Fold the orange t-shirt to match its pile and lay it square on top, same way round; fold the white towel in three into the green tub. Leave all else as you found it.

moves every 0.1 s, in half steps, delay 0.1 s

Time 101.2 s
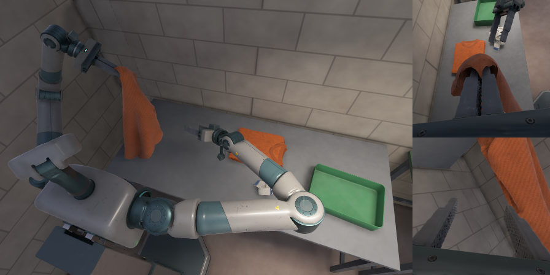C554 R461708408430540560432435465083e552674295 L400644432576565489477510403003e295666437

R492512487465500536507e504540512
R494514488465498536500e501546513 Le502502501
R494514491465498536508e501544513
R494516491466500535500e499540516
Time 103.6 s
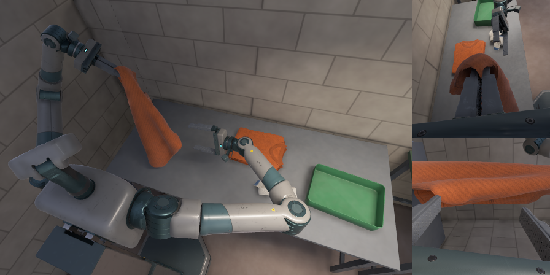C554 R459720404409515538495404527126e550699299 L400644432576565489477510403003e295666437

hold
hold
hold
hold
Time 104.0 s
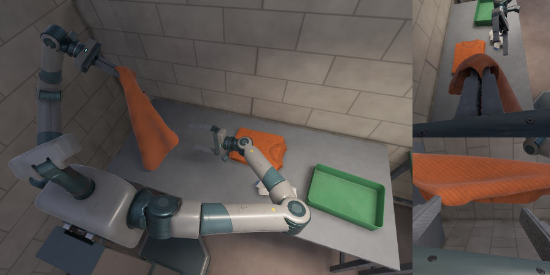C554 R459720404409515538495404527126e550699299 L400644432576565489477510403003e295666437

hold
hold
hold
hold
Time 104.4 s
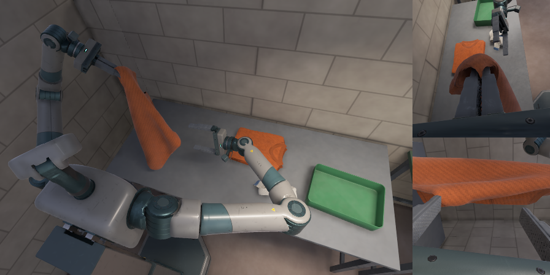C554 R459720404409515538495404527126e550699299 L400644432576565489477510403003e295666437

hold
hold
hold
hold
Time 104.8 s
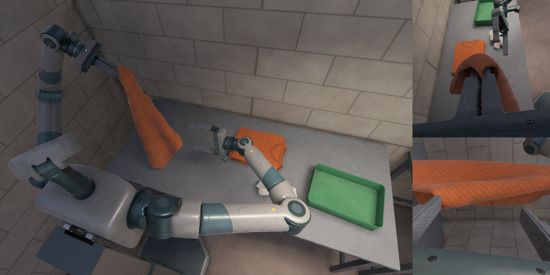C554 R459720404409515538495404527126e550699299 L400644432576565489477510403003e295666437

hold
hold
hold
hold
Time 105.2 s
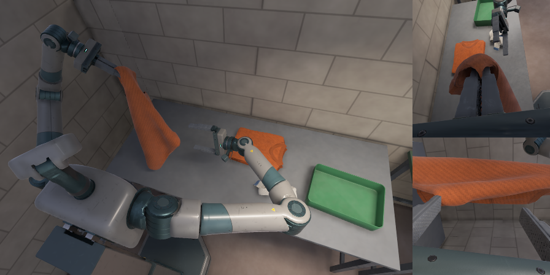C554 R459720404409515538495404527126e550699299 L400644432576565489477510403003e295666437

hold
hold
hold
hold
